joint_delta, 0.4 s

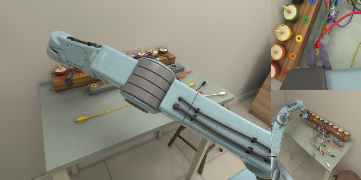R joints -47 64 -44 42 -29 93 58, 699 280 886, 33 -55 -76, -86 -51 0, 11. Torso joints 374. Base. Camera 91 419 1244, 71 -38 -60, -45 -89 2

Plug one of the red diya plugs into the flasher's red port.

R503509505511510475515489 B500500500
